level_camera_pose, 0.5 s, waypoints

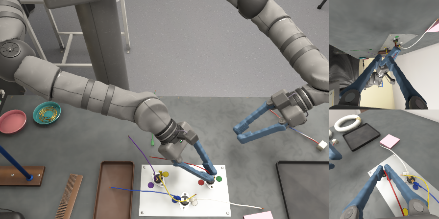R 126 749 302, 66 63 -40, -52 -1 -86, 3. L 215 694 397, -80 53 -27, 14 -26 -95, 16. Camera 805, 0 82 57, 100 0 0
R531687325566563460448499414003 L554673349420553473514474405016

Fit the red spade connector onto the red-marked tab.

R531692326566564460448499414000 L554674349
